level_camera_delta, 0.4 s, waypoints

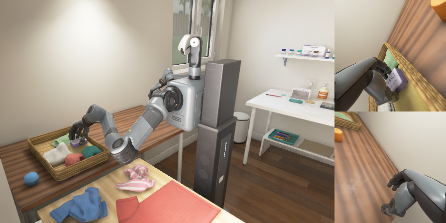R -79 492 1531, 6 100 -2, -96 7 28, 50, tips 17 14 124, 27 80 125, 6 80 125, -16 80 121. L -488 579 1033, -31 90 -31, 72 1 -70, 46, tips 18 -16 123, 26 -78 124, 6 -79 124, -15 -72 121. Base. Camera 1378, 1 36 93, 100 -2 0

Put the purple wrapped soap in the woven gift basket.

R500499500500500500501t500500500i500500500m500500500r500499500 L500507500500500500486t501492499i499505499m500502500r500500500 B500500499
